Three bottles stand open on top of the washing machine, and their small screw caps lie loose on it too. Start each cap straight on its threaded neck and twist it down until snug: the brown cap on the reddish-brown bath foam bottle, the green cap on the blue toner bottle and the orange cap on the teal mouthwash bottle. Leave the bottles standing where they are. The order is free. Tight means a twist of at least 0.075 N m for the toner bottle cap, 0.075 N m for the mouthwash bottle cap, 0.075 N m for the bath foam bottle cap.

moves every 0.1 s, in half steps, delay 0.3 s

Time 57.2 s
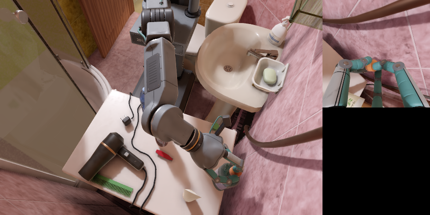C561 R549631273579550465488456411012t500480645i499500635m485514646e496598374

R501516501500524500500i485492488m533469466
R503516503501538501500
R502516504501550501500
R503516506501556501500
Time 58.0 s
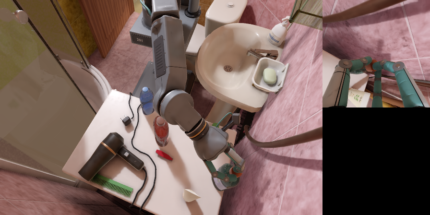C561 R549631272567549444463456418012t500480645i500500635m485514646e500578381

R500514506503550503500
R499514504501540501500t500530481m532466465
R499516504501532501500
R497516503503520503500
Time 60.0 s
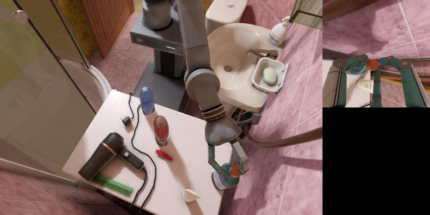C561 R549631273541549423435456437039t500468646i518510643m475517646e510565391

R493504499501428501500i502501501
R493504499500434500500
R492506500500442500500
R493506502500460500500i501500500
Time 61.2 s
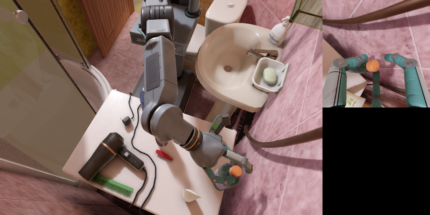C561 R549631274579550465488457411046t500469646i527515646m473516646e496596374

Rt500504500i496498500m504497500
Rt500504500i496498500
Rt500504500i496498500m504497500
Rt500504500i496498500m499500500
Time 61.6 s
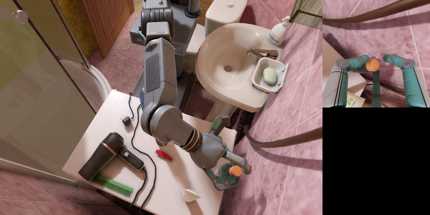C561 R549632273579550465488456411038t500473646i523513646m477514646e496598374

Rt500504500i496498500
Rt500499500i496498500
Ri496498500
Ri496498500
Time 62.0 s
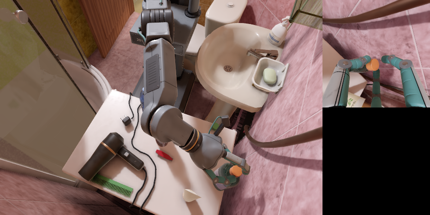C561 R549632273579550465488456411031t500477647i519511646m478513647e496599373

Ri496498500
Ri496497500
Ri496497500
R499502501i496497500
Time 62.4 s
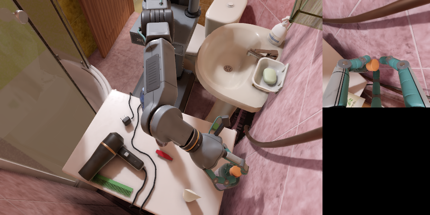C561 R549632273579550465488456411029t500476647i515509647m477514647e496599373

R499504501i496498500
R500506500i495498500
R500508500500502500500i495498500
R501508501500512500500i495497500
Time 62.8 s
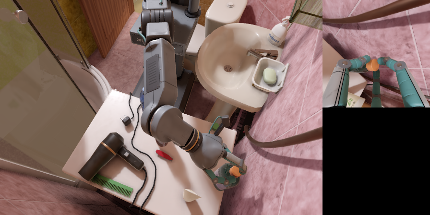C561 R549632273579550465488456411026t500476646i510506647m477514647e496599373

R503508503500526500500t500506498i493496495m508495497
R503508506500540500500
R503508506501550501500
R502508507501558501500i492496495
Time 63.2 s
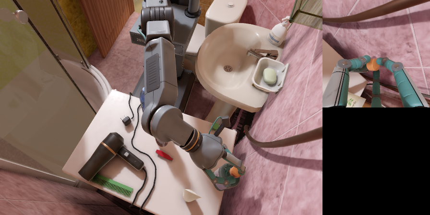C561 R549632273579549463485456411024t500476646i508504648m477513647e496597374

R502506507501560501500t500505498i490495495m507495497
R502506507501562501500t500506498i489494494m508495497
R502506507501560501500t500507497m509494496
R502506507501554501500t500508497i488494493m510493496
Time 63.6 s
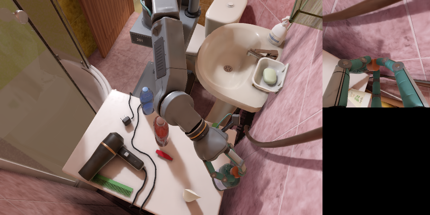C561 R550632272567549444462456418021t500477646i508504646m479513646e500579381

R500506506501548501500t500509496i487493492m511493495
R499506504501540501500t500510496i486493491m512492494
R502508504503532503500i485492491m513492494
R499508504t500511495i484491489m514491493
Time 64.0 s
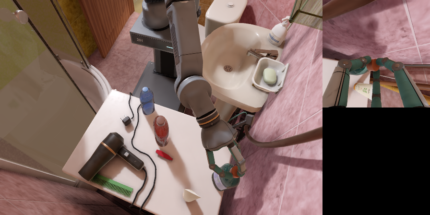C561 R549632272546549426439457434020t500478646i507504646m480512646e507568388

hold
R497508503501504501500t500513495i482490488m516490492
Rt500513494i481489487m517489491
Rt500514494i480489486
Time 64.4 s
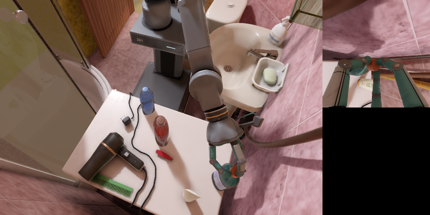C561 R549632273533550420429457444020t500478645i507504646m480512646e512565391

Rt500515494i479488485m518488490
Rt500515493i478488484m519487489
R499506501t500512495i483490488m515490492
R499504501t500504499i494496497m505496498
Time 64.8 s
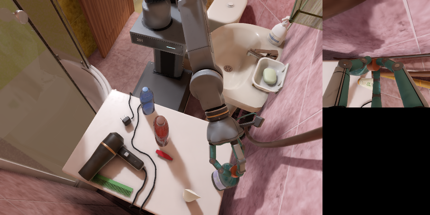C561 R549632273532550419429457445019t500479645i507504646m481513646e512565391

R499500501t500499500i501500500m499500500
R499496501t500497500i503502500m497502500
R499492499500498500500t500495500i504503500m496502500
R499490499499488499500t500488500i520512499m490505500
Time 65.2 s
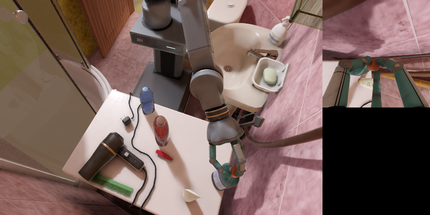C561 R549632273532550420429457445020t500478646i508504647m480513646e512565391

R497492497499472499500i518511500m493503501
R494496497500452500500t500497500i514508500m497500500
R494502497500434500500m501499500
R493504499501420501500
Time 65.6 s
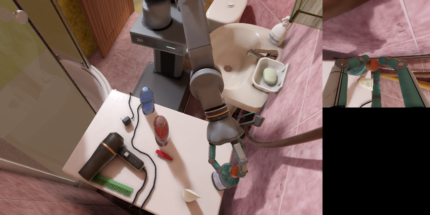C561 R549631273535550420431457443039t500470646i518510646m474516646e511565391

R492506500501414501500
R489506500501422501500
R490506502501436501500
R492504503501450501500
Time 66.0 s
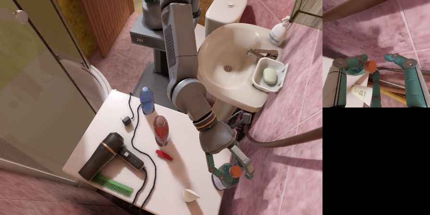C561 R550630272560549437454456423047t500469646i527516647m473516646e504570386

R494504503500468500500
hold
hold
hold
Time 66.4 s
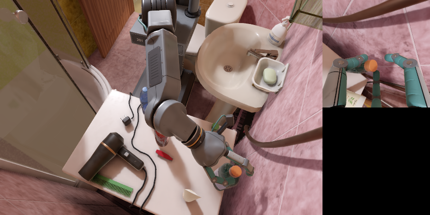C561 R549631272576550459481456412046t500469646i527516647m473516646e497590376

R499500501
hold
Rt500504500i496498500m503498500
R500502500
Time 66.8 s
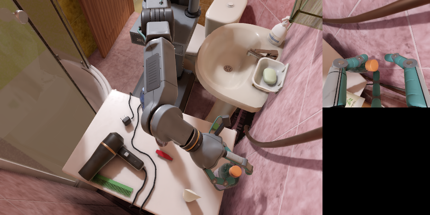C561 R549631273579550465488456411046t500469646i527516647m473516646e496598374

R500504500i496498500m503498500
Rt500504500i496498500m503498500
Ri496498500m503498500
Rt500504500i496497500m503498500
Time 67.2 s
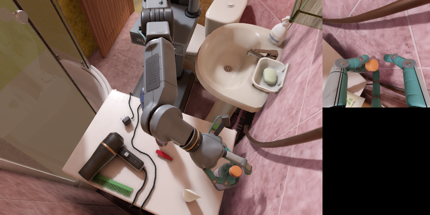C561 R549631273579550465488456411040t500473646i524514647m475515646e496598374

Rt500504500i496497500m503498500
Ri496497500m499500500
Rt500499500i496498500
Rt500498500i496498500
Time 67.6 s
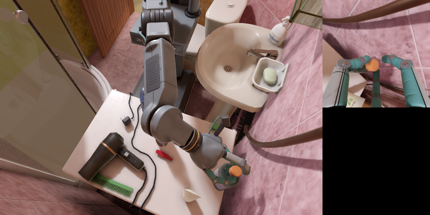C561 R549632273579550465488456411032t500476646i520512647m478513646e496599373

Ri496498500
Ri496498500
Ri495498500
Ri495497500
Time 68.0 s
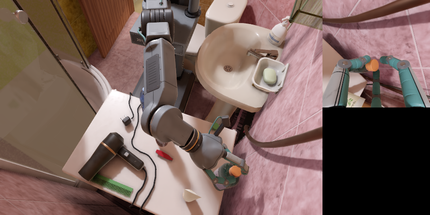C561 R549632273579550465488456411030t500476646i516509647m477513646e496599373

Ri495497500
R500502500i495497500
R500504500i495497500
R500508500i495497499
